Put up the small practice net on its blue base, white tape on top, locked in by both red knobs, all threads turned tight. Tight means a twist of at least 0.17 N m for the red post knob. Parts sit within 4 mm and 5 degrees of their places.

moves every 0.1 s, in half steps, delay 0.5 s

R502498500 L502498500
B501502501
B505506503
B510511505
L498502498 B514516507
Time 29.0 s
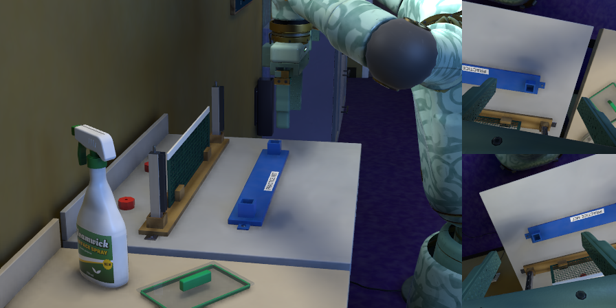C518 R542569646500600501476501403110e556525717 L523583561499600500475500403110e555545497

B516520509
B518523510
B519524510
R500500500 B519523510
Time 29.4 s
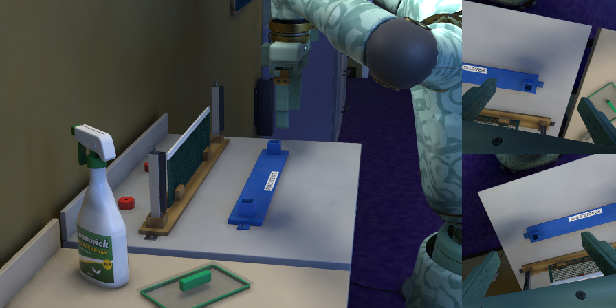C518 R541569645500600501476501403110e555524715 L522583559499600500476499403110e555545496

B517520509
B514516507
B510512505
hold
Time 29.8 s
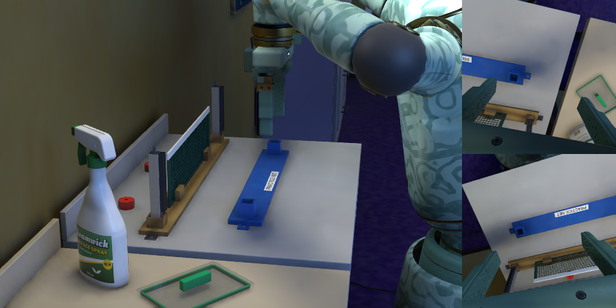C518 R530569635500600501479501402110e544525707 L514583549499600500479500402110e549545488

hold
hold
hold
hold
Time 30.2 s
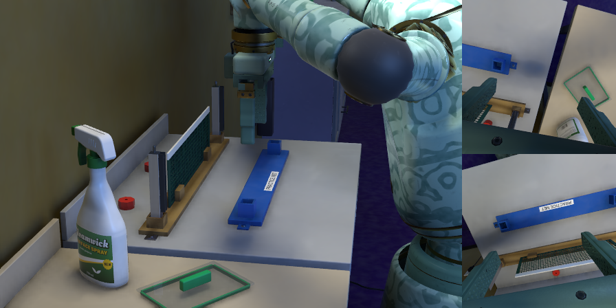C518 R522569627500600501481501402110e532525698 L507584540499600500481500402110e543545479

R497502507500510500500 L494500501500512500500
R495504517500524500492 L489500506500528500491
R486512531500546500500 L478502512500552500500
R480518543500566500493 L468502514500572500486
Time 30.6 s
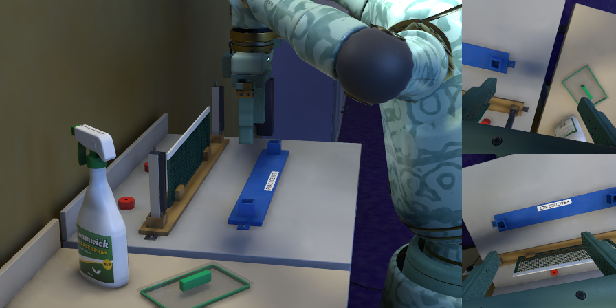C518 R521569625500600501481501402110e531524696 L507583539499600500481500402110e542545477

R475522552500582500500 L461504518500584500500
R472522556500588500493 L459504518500588502493
R473524558500590500500 L461504520500590502500
R473524558502592502492 L461504520500590500492
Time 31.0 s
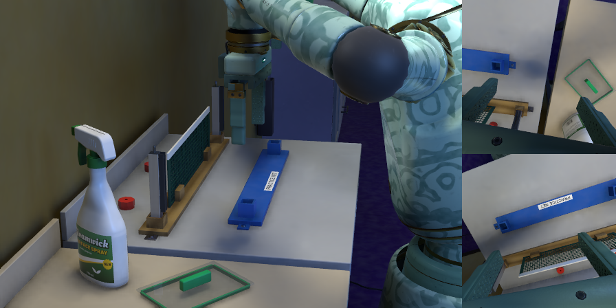C518 R520570628500600501469501405102e531525698 L505584540499600500467499406101e541545478

R473524558502592502500 L459506518500590500500
R473522558500592500493 L459506518500590502493
R473522558500590500500 L461504518500590502500
R473524558502590500493e517534533 L461502518500590502494
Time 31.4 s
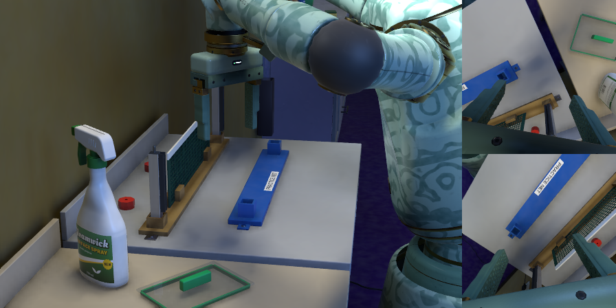C518 R513575639501600500420501440088e533530706 L496585543499600500418499443087e535543482

R473524558502592502500 L461504518500590500500
R473524558502592502494 L461506518500590500494
R474522558500590502500 L461504518500590502500
R474520558500592500500 L461504518500590502500
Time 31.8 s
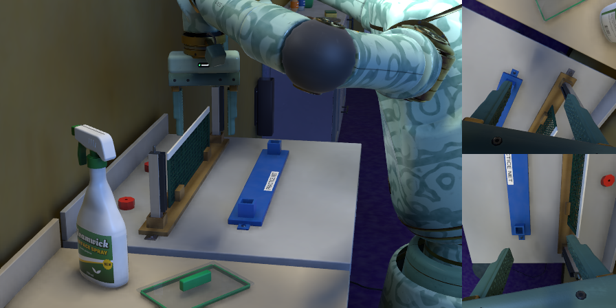C518 R507580651501600500400501505073e537536715 L487586548499600500400499507072e527544486

R473518558500592500500 L461506518500590502500
R473518558502590502500 L463508517500588502500
R476522554502584502500 L466514515500584500500
R480532545502574500497 L470526512500576500497
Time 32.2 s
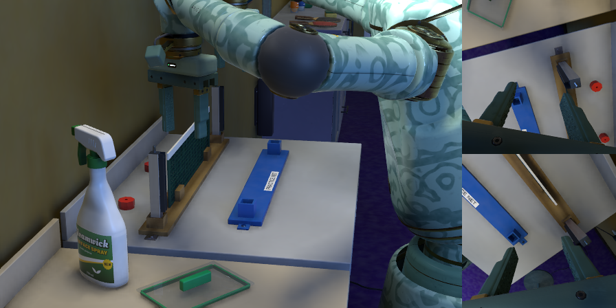C518 R501585664500600501426500567060e541543721 L478587552500600499427500568060e519546492

R486546531500552500500 L479542508500552502500
R491556518500528502500 L491556506500528502500
R497560507502510502500 L498558502
R500558502 L500556500500502500500
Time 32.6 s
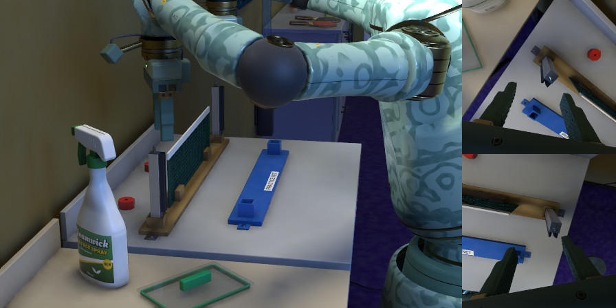C518 R494590676500600501485499599060e544548726 L469589555499600500485500599060e513551498

R502544500500500500500 L502544500
R502528500 L502528500
R502512500 L502512500
R502504500
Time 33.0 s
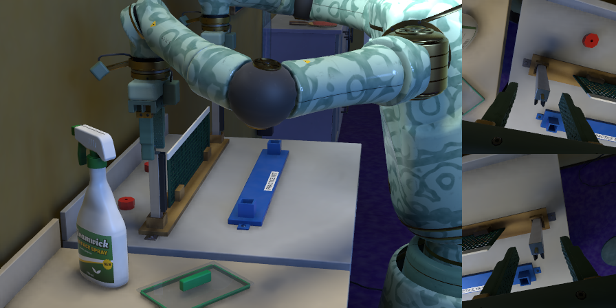C518 R491600682500600500519499598057e546555728 L465599557499600500519501598057e510559501

hold
hold
hold
hold
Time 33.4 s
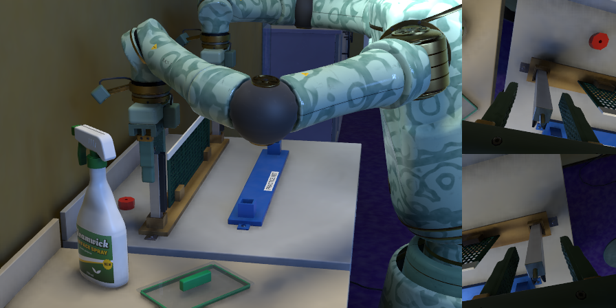C518 R491609682501600501519499598057e546560729 L465608557500600499519501598057e510565501

R502496500 L502498500
L502496500
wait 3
R502498498 L502500502
R501498496 L503500504
